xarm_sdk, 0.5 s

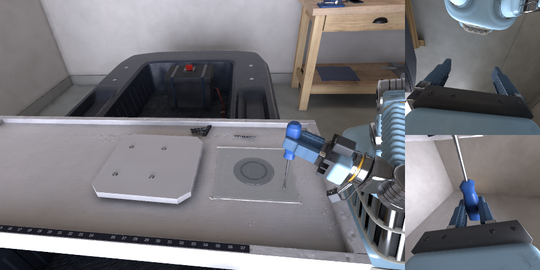R 450 -643 943, -42 -89 19, 90 -43 0, 29. L 311 -31 962, 0 0 -100, 0 100 0, 94. Camera 925 -758 1298, -80 -14 -59, -13 99 -7
right.set_servo_cartesian([449.9, -643.2, 942.7, -1.5, 78.9, -116.8])
right.set_gripper_position(259)
left.set_servo_cartesian([310.9, -31.1, 961.6, 180.0, -0.1, 180.0])
left.set_gripper_position(850)

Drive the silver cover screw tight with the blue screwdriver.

right.set_servo_cartesian([449.2, -643.7, 940.7, -2.3, 79.4, -98.3])
right.set_gripper_position(0)
left.set_servo_cartesian([311.3, -31.5, 961.4, 180.0, 0.0, 180.0])
